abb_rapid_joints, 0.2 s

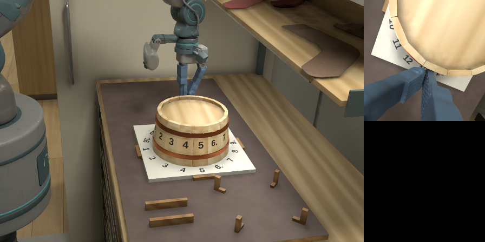R joints -17 36 100 -9 45 -78, 567 134 132, 0 -11 -99, -98 -19 2, 2. Torso joints 247. Base. Camera 332 -1103 701, 16 87 -46, 99 -16 5
MoveAbsJ [-16.7,36.3,100.5,-8.6,45.1,-78.0], vmax, fine, tool0;
g_MoveTo 2.0;
Set_torso [247.1];
Set_base [0.0,0.0,0.0];

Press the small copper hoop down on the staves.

MoveAbsJ [-16.9,36.0,100.4,-8.5,45.5,-78.0], vmax, fine, tool0;
g_MoveTo 6.0;
